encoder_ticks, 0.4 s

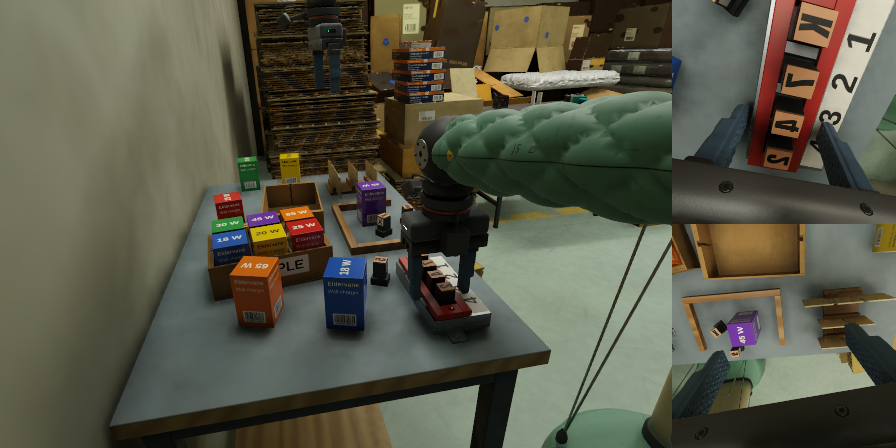R joints -19 116 0 114 -74 62 -156, 616 -583 302, 0 0 -100, 0 -100 0, 110. L joints 73 17 -102 106 69 -79 -6, 591 -122 41, 0 0 -100, -99 14 0, 66. Torso joints 798. Camera 873 293 372, -26 -87 -41, -95 31 -5
1831,3370,2048,3342,1209,2752,274,110,2875,2247,890,3258,2828,1150,1985,66,798

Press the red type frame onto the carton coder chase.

1832,3369,2048,3342,1209,2752,274,110,2913,2255,929,3298,2875,1106,1997,66,798
